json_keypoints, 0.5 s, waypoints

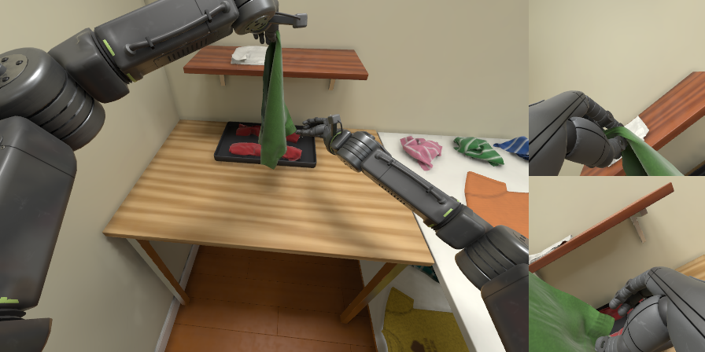R 705 -49 1110, 42 84 -34, 90 -44 -1, 34, tips 12 16 105, 18 62 106, 3 63 105, -10 63 102, -23 65 92. L 710 46 1331, 54 -7 -84, -84 1 -55, 0, tips 15 -43 101, 19 -47 107, 3 -37 102, -10 -38 102, -23 -40 92. Base. Head 6 45. Camera 137 8 1471, 71 7 -70, 10 -100 0
{"right": {"points": [654.7, -150.4, 1151.1, 680.5, -37.2, 1110.6, 728.6, -61.1, 1110.0], "thumb": [12.0, 16.2, 104.8], "index": [17.7, 62.3, 105.7], "middle": [3.0, 62.7, 105.4], "ring": [-10.2, 63.1, 102.3], "little": [-22.8, 64.7, 91.7]}, "left": {"points": [644.8, 55.0, 1431.5, 701.8, 46.3, 1325.8, 718.6, 46.0, 1336.7], "thumb": [14.5, -43.2, 100.7], "index": [19.3, -47.2, 106.6], "middle": [3.4, -37.0, 102.0], "ring": [-10.4, -38.0, 101.9], "little": [-22.8, -40.2, 91.6]}, "base": [0.0, 0.0, 0.000], "head": [0.098, 0.779]}

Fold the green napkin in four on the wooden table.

{"right": {"points": [654.7, -150.4, 1151.1, 677.0, -35.4, 1110.6, 732.1, -62.8, 1110.0], "thumb": [13.0, 12.2, 104.8], "index": [17.7, 66.3, 105.7], "middle": [3.0, 66.7, 105.4], "ring": [-10.2, 67.1, 102.3], "little": [-22.8, 68.7, 91.7]}, "left": {"points": [644.8, 55.0, 1431.6, 701.8, 46.3, 1325.8, 718.5, 46.1, 1336.8], "thumb": [16.7, -60.5, 90.2], "index": [15.9, -27.0, 97.5], "middle": [3.7, -35.2, 100.9], "ring": [-10.4, -37.9, 101.9], "little": [-22.7, -40.2, 92.2]}, "head": [0.097, 0.781]}
